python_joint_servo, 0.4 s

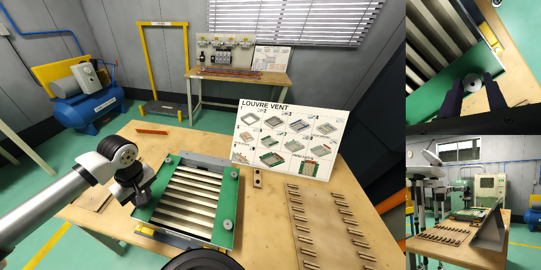R joints -108 98 78 137 75 92 98, 491 195 86, 0 0 -100, -78 63 0, 33. Torso joints 546. Base. Head 0 39. Camera 256 0 549, 78 0 -63, 0 -100 0
arm.servo_j([-1.879, 1.718, 1.354, 2.396, 1.315, 1.608, 1.716])
arm.gripper.move(0.033)
torso.move(0.546)
base.move(0.000, 0.000, 0.000)
head.move(-0.001, 0.681)

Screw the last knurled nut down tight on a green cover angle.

arm.servo_j([-1.902, 1.841, 1.402, 2.394, 1.265, 1.489, 0.766])
torso.move(0.547)
